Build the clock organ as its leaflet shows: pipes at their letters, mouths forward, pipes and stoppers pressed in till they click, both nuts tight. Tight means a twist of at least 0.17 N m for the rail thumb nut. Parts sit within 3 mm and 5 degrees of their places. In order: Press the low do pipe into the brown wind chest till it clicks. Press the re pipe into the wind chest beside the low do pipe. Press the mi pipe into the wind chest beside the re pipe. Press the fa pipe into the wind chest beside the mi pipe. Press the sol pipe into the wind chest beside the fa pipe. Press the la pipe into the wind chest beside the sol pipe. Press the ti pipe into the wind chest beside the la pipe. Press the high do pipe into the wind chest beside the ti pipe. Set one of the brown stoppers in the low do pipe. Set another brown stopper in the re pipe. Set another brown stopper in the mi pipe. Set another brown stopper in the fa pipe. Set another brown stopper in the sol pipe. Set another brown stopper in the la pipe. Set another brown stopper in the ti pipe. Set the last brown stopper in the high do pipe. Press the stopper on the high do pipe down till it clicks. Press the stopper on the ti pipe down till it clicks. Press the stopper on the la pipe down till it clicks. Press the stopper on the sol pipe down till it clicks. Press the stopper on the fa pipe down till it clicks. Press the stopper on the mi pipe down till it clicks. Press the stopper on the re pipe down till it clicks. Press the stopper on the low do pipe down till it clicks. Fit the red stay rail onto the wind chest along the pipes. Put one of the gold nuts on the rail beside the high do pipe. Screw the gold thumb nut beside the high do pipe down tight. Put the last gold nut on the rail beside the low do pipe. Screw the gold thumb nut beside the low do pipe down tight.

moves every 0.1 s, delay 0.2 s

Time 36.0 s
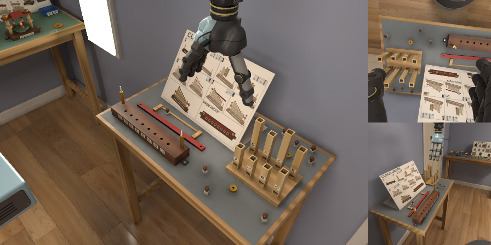C543 R524608404501600500426500568152t500408676i530590678m500590678r470590678e435487351

hold
Ri500503499r500503499
Ri500513494r500513494
Ri500520490r500520490
Ri500528483r500528483
Ri500522485r500522485
Ri500512491r500512491
Ri500506494r500506494
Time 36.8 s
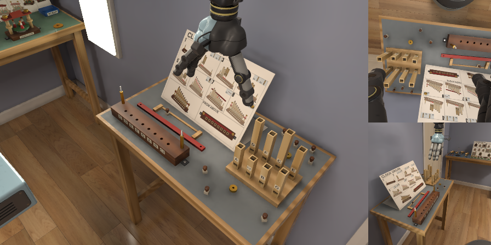C543 R524608404501600500426500568152t500407676i530618663m500590678r470618663e435487351

hold
hold
R504502500500501500500t500504500m500497500
R511506499500503500500t500507500m500493500
R517510499500506500500t500510500m500490500
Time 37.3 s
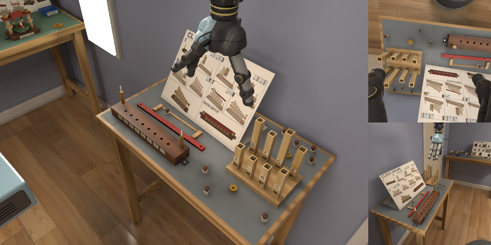C543 R524608404501600500427501568152t500408676i530619662m500589678r470619662e435487352

R520511499500509500500t500510500m500490500
R521511499500513500500t500510499m500490499
R522512499501517500500t500508499m500490499
R523513499501520500500t500507500m500489500
R523512499501521500500t500506500m500489500
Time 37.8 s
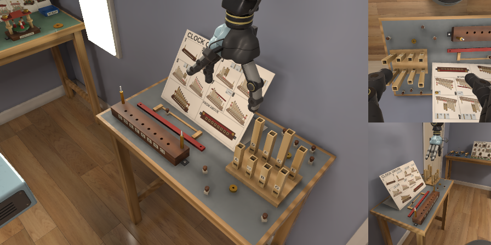C543 R534614403500600500441500581127t500423676i530619662m500573678r470619662e444493354

R521512498501521500500t500507500m500489500
R520511499501520500500t500507500m500489500
R520511499500520500500t500508500m500489500
R519511499500520500500t500508499m500489500
R519510499501521500500t500509500m500488500
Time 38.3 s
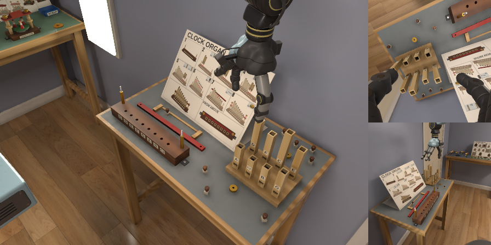C543 R546620402499600502475498597101t500432676i530619662m500557678r470619662e453499358

R518510498501521499500t500509500m500488500
R518510499501520499500t500509500m500488500
R518511499501520500500t500509500m500488500
R518511499501521500500t500509500m500488500
R519512499501521499500t500509500m500495500
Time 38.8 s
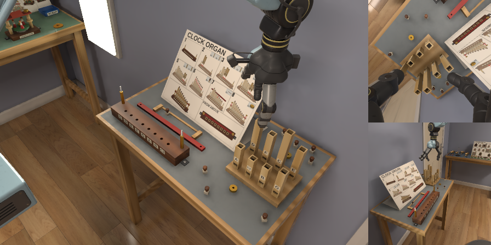C543 R555625402500600504513496599072t500444676i530619662m500539678r470619662e459505362

R518513499500520499500t500511500m500495500
R519513499500520499500t500512500
R520514498501520499500t500512500
R521514499501520499500t500512500
R521516498501519499500t500504499i500505496m500492498r500505496
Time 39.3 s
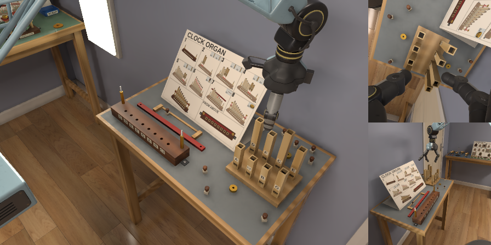C543 R565632401502600504548495587049t500459676i530619662m500531678r470619662e466512366

R522517499500517499500t500514496i500502498m500476492r500502498
R521516499500513499500t500502500i500505495m500501500r500505495
R518515500500509499500t500502500i500505496r500505496
R516514499500505499500i500505496r500505496
R514511499t500499501i500505496r500505496
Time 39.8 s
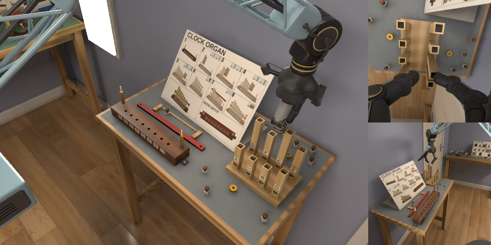C543 R576640401504600504570494571033t500468675i530620661m500524677r470620661e473522370

R509508499
R504503500
hold
hold
R499501500
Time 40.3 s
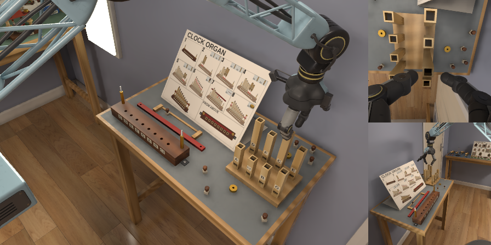C543 R581643400504600504571494570040t500467676i530624657m500530678r470624657e477526371

R497508501t500504500m500497501
R495514502501501500500t500508500m500494501
R495516502t500511500m500490500
R498513500t500512500m500489500
R499507500t500504499m500494498
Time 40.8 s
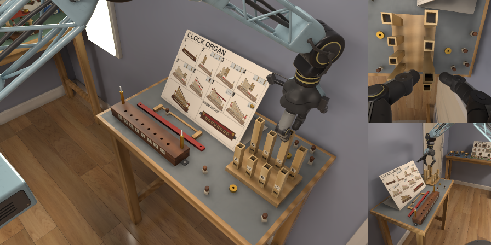C543 R579648401504600505572494569029t500473676i530625657m500525679r470625657e477527371

Rt500514495i500497503m500477491r500497503
Rt500525488i500493506m500460479r500493506
Rt500534482i500493506m500451469r500493506
Ri500492506r500492506
R500498500t500534482i500492506r500492506
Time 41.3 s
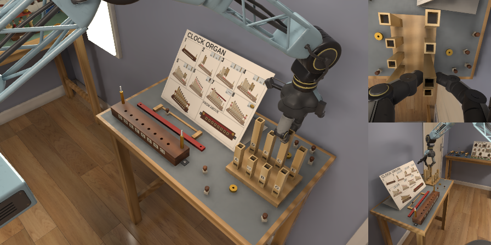C543 R579650401504600505572493569015t500479675i530619662m500517677r470619662e477528371

R500489500i500492506r500492506
R500477500i500492505r500492505
R500462500i500492505r500492505
R500452500
R500446500i500493504r500493504
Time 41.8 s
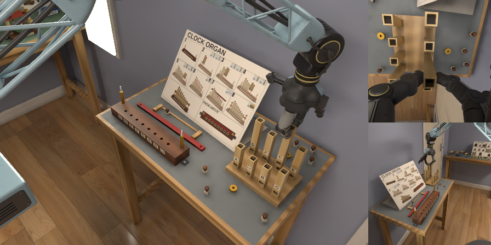C543 R579641401505600505572493569015t500480675i530607670m500518677r470607670e475524370

R499444501
R494443504
R485447508i500496502r500496502
R472459515
R460474521
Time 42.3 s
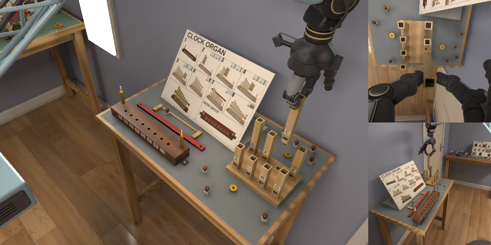C543 R576613403505600505572493569015t500480675i530600674m500518677r470600674e466513368

R452490524
R449500526i500498501r500498501
R448506526
R448508526
R448508526
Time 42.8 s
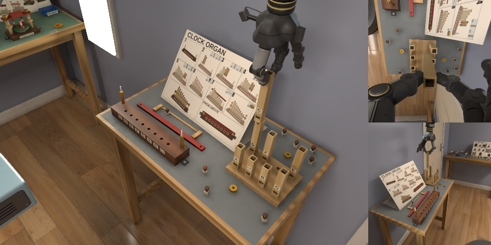C543 R552608415505600505572493569015t500480675i530597676m500518677r470597676e449499371

R448507526500500500500
R449507526
R449507526
R449508526
R449508526
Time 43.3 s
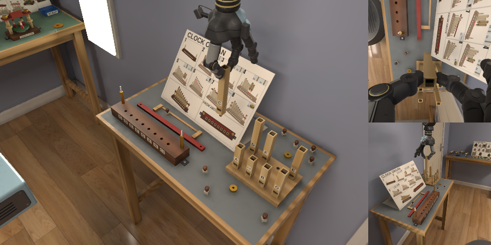C543 R525612428506600505572492569015t500480675i530597676m500518677r470597676e433491373

R449508526
R449508526
R449508526
R449508526
R449510525501500500500
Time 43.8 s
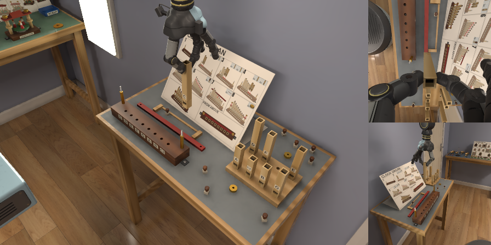C543 R499617442506600505572492569015t500480675i530597676m500518677r470597676e421486376

R449513525
R450516525
R451518525
R453522524
R453523523
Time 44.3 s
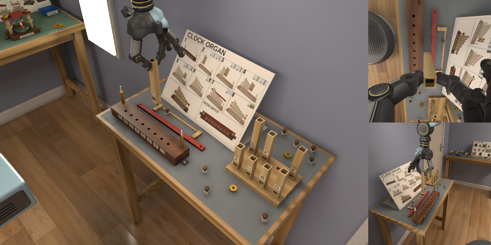C543 R473624455506600506572492569015t500480675i530597676m500518677r470597676e412485380

R454524523
R457524522
R464521518
R472515514
R484508507
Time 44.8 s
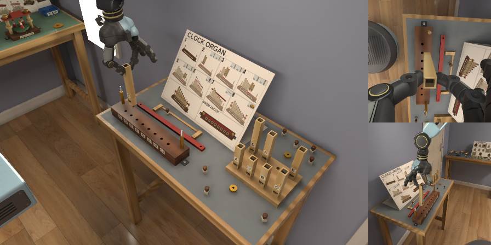C543 R450636467506600506572492569015t500480675i530597676m500518677r470597676e408487390

hold
R500500500
hold
R500500500
R501502499500500501500
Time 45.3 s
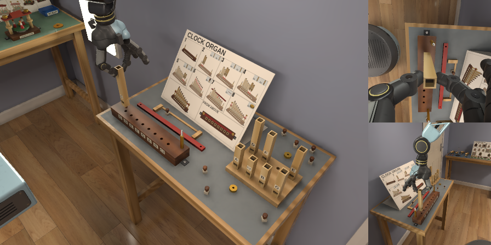C543 R446638469506600506572492569015t500480675i530597676m500518677r470597676e407488392

R501505498499501502500
R500506498
R499505499
R499503499
R500503499
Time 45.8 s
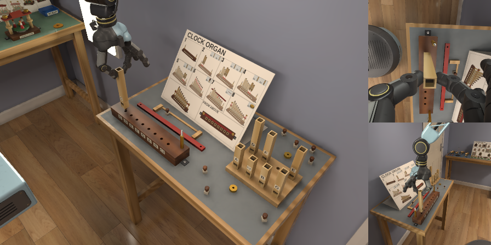C543 R446640468504600505573494568015t500480675i530597676m500518677r470597676e408489393

R501504500
R500504500
R500505500
R500505499
R500505500
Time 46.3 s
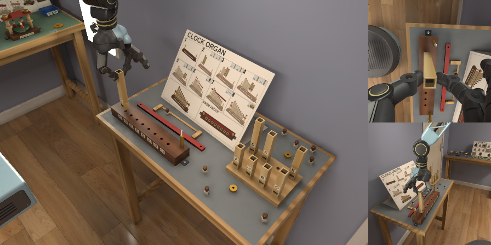C543 R446642468504600505573494568015t500480675i530597676m500518677r470597676e409490394

R500503500
hold
hold
hold
R500507500
R500513500
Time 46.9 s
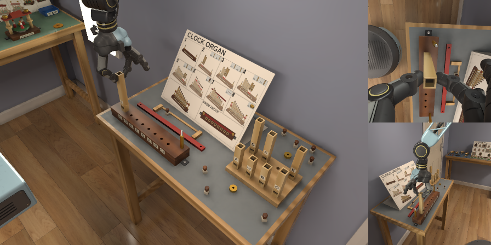C543 R446644468504600505573494568015t500480675i530597676m500518677r470597676e409490395

R500515500
R500516499
R500515499
R501514500
R501509500
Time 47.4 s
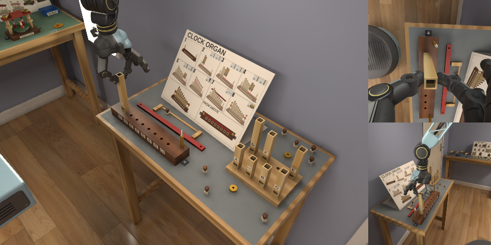C543 R446646468504600506573493568014t500481673i530597676m500519676r470597676e410491396

R501504500
R501501500
R501498500
R501498500
hold
hold
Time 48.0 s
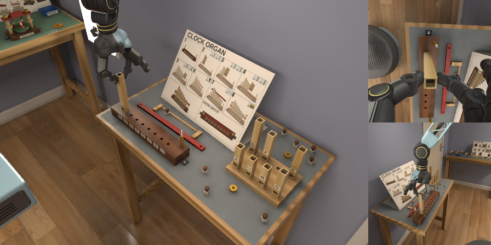C543 R446645468504600505573494568015t500480674i530597676m500518676r470597676e410491395

R500497500
R500496500
R501495500
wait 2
R500497500t500518493m500473488
Rt500501500m500499500
Rt500499500m500501500
R500496499
R500487499t500500499m500500499
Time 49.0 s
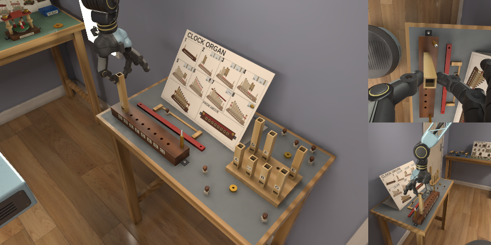C543 R446645468504600505573494568018t500478675i530597676m500519678r470597676e409490395

R502475499t500500499m500500499
R512467495t500496499i500502499m500505500r500502499
R525466489t500491500i500514492m500510501r500514492
R538470484500501500500t500491501i500520487r500517490
R544473482500502500500i500520487r500516490
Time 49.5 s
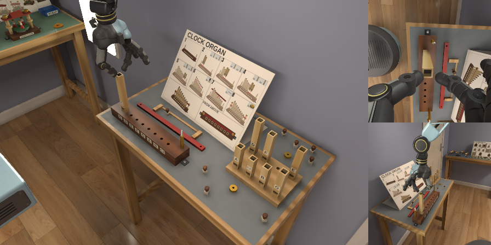C543 R449634467504600505573493568023t500476675i530598675m500522677r470598675e408486387

R547478480i500515489r500514490
R549481479499502500500i500509493r500512491
R550484478499503500500i500504496m500501500
R551487479500503500500i500504496r500504496
R552491479500503500500r500503497
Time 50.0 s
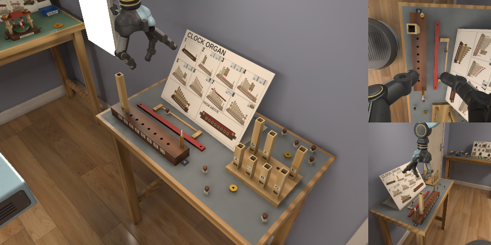C543 R473621457504600505575494566038t500468676i530621660m500529678r470621660e413485380

R552494478500503500500t500499500r500504496
R552496478500503499500
R552496478500503499500
R552497478499503499500r500503497
R552498478499503500500
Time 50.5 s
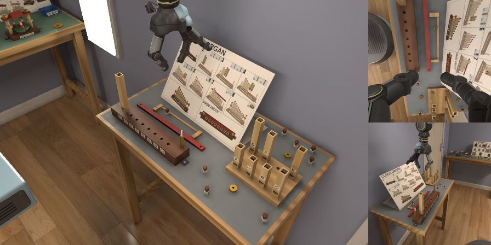C543 R499617446504600505578494562039t500468676i530621661m500530678r470621660e423488379

R552498478500503500500
R552497478500503499500
R552497478500503499500r500503497
R552497479500503499500
R553498478500503499500
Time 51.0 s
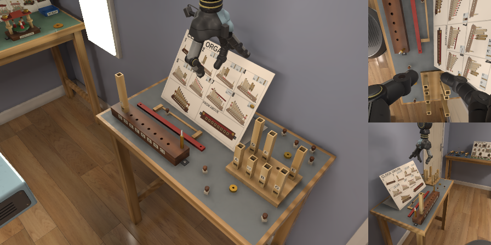C543 R527616434504600504581494558040t500467676i530621661m500530678r470620661e437495379

R552501478500503499500r500503497
R549509479r500503497
R545520481500502500500r500503497
R535535485r500503497
R523546490
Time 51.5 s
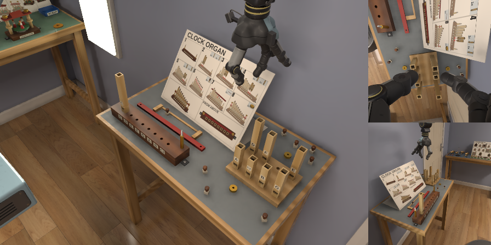C543 R553617423505600503584494554040t500467676i530621661m500530678r470617663e454506378

R510551495r500505496
R503548499
R500540500
R499529500r500505496
R499516500r500504496
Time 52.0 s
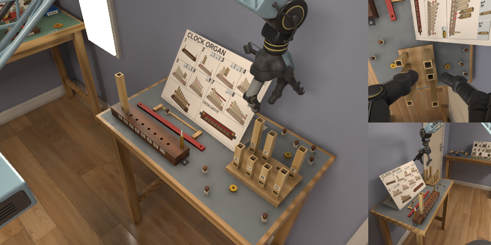C543 R562640419504600503585495553040t500467676i530621661m500530678r470620662e465517381

hold
Rr500504496
hold
R500501500t500501500i500504496m500499500r500504496
R500510499500498499500t500505500m500495500
R499519499500497499500t500508500m500492500
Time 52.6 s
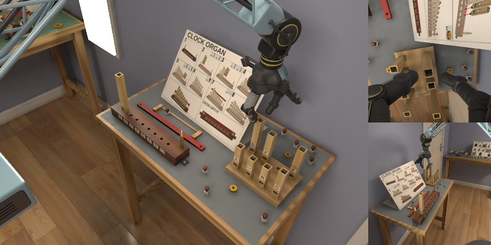C543 R562646419505600503584494553040t500467676i530621661m500530678r470621660e466519381

R499522499500498500500t500511500m500489500
R500517500500499500500t500511500m500489500
R500509500t500503499i500504496m500494498r500504496
Rt500514495i500502499m500478491r500502498
Rt500525488i500498501m500461478r500499501
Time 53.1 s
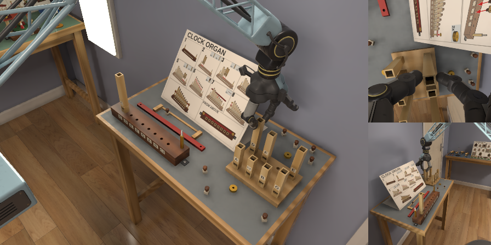C543 R562655419505600503583494556019t500478676i530620661m500520678r470620661e469522382

Rt500533482i500495504m500452469r500496503
Rt500532483i500492506m500454470r500494504
R500498500t500533483i500492506m500452470r500493505
R500489500i500492506r500492505
R500478500i500492505m500452469r500492505
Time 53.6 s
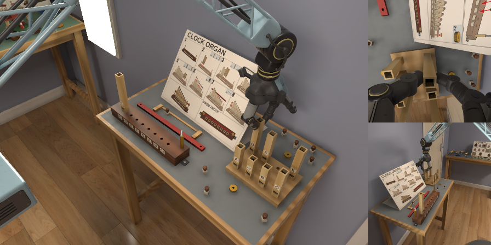C543 R562655419505600503583494556015t500480674i530614666m500518677r470613666e469522382

R500464500i500493504r500492505
R500455500i500497502r500492504
R498448500i500495502r500494503
R494446502500499500500
R484449506i500497502r500495502
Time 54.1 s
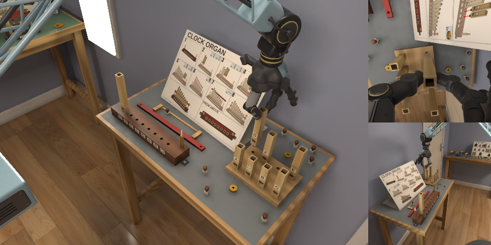C543 R562639419506600504583493556015t500480674i530605672m500518677r470601673e463514379

R473456510500498501500i500495502
R461469514
R453482517500498500500i500498501r500498501
R448494519i500497501
R447499520500498500500
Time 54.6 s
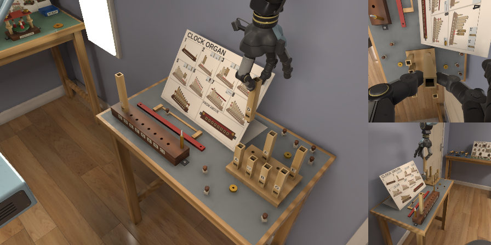C543 R549617424506600504581493558015t500480674i530597675m500518677r470596676e447500377

R447501519
R447501518500498501500
R447501519
R447502519500498500500
R447502519500498500500
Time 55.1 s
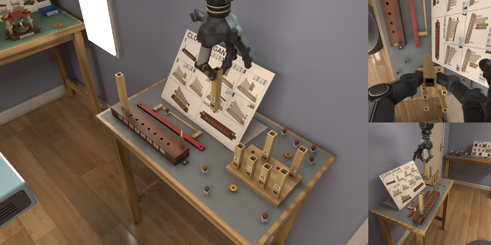C543 R521617433506600504579492561015t500480674i530594676m500518677r470595676e431491377

R447502519
R448504519500498501500
R449509519
R450515518500498500500
R451520517
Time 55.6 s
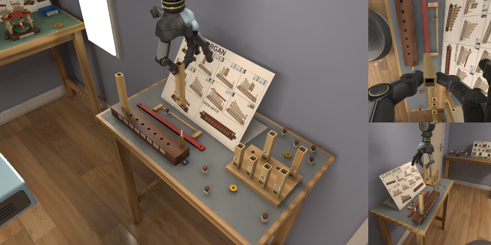C543 R494619444506600505577492563015t500480674i530594676m500518677r470595676e417485377

R454526516
R457531515
R460534514
R463533513
R469529511
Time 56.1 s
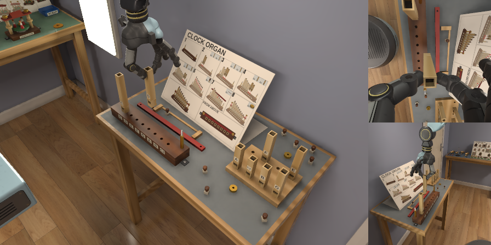C543 R470632452507600505577492564015t500480674i530594676m500518677r470595676e412486383

R476522508
R487512504
hold
hold
hold
